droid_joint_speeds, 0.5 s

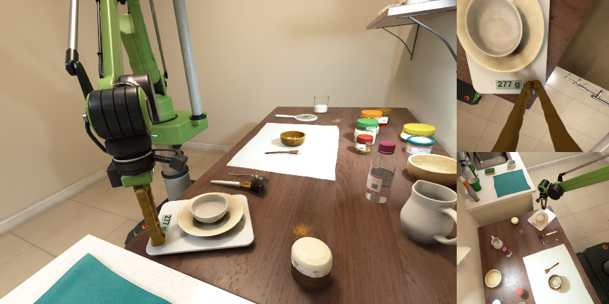R joints -42 48 129 -1 89 92, 669 550 35, 0 0 -100, 77 64 0, 0. Torso joints 182. Camera 900 858 357, -81 -43 -40, -43 90 -10

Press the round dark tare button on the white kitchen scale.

[0.00, -0.22, -0.20, 0.00, 0.00, 0.00, 0.58, 0.000]
